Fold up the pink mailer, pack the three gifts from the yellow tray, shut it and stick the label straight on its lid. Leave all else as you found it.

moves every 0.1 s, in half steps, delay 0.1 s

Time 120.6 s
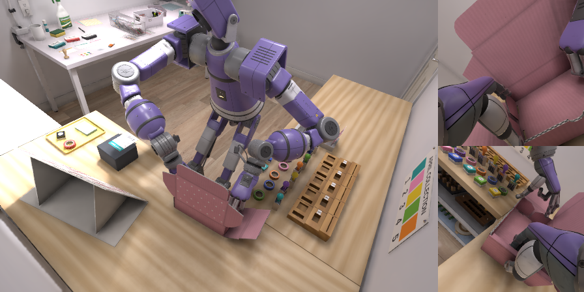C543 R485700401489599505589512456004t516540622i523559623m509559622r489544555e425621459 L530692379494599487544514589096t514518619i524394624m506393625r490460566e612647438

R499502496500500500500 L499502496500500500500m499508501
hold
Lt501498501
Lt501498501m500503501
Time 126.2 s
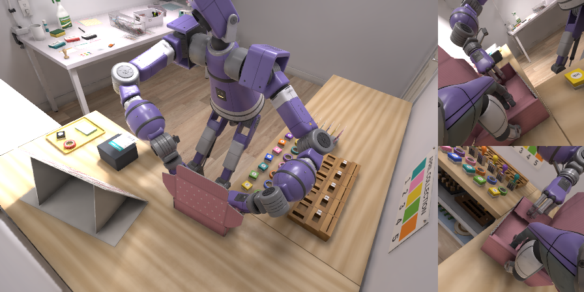C543 R485700400489599505589512456003t516540622i524558624m500557622r489544556e425621459 L528696376496600503584505445035t515475624i524427626m506423625r490460566e595644412

L506508497491502489500i499505499r500500498
L506510497491500489500t500498499i500508499m500506499
Ri496484493m505484491 L506508497493500487500t500497500i500505500r500500498
L506506497493500487500i500504500
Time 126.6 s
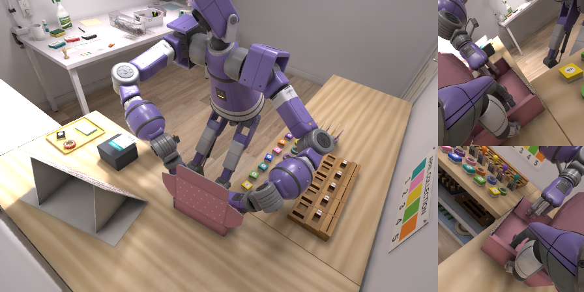C543 R485700400489599505589512456003t516540622i524558624m500557622r489544556e425621459 L529697375504600497583496444029t515472623i523428625m506427625r490460565e596643412

L504506496493500490500t500498500i500504500m500502500r500500499
Rt504535479m505483490 L503506497496500493500t500498499i500505499m500502500
Lt500497499m500502500r500500499
L504506499499500499500
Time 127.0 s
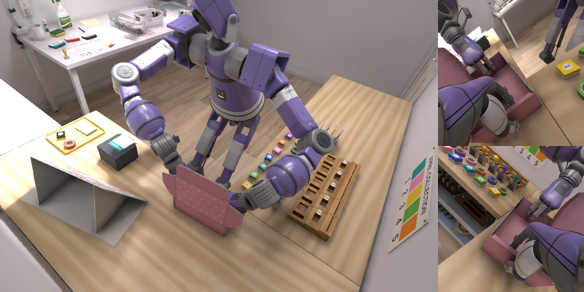C543 R485700400489599505589512457003t516540622i522559624m501557622r489544556e425621459 L530698374511599493582487445024t516469623i524430625m506430624r490460563e595642412

Lt500499500
Rt503535480i498483493m502483491 L506504497
hold
L507506496
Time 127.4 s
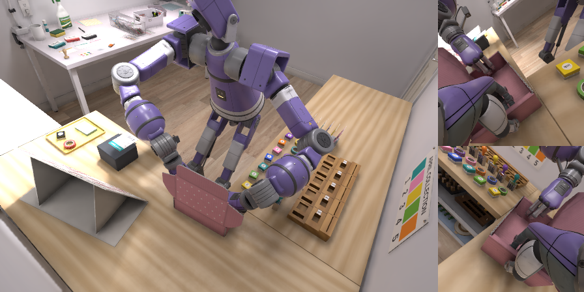C543 R485700400489599505589512456003t516540622i522559624m504558622r489544556e425621459 L530698374511599492582486445021t516467623i524431625m506431624r490460563e595642412

Rm500485492
L507508496
Rt502534480m498486493
Rm496487494
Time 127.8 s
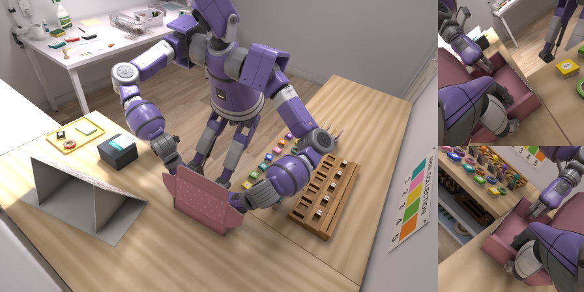C543 R485700400489599505589512456004t516540622i523559624m509558623r489544556e425621459 L531698374511599492582486445022t516467623i524430625m506430624r490460563e596642412

L507510496
Ri498482492m498485492
L507510496
Rm500484491
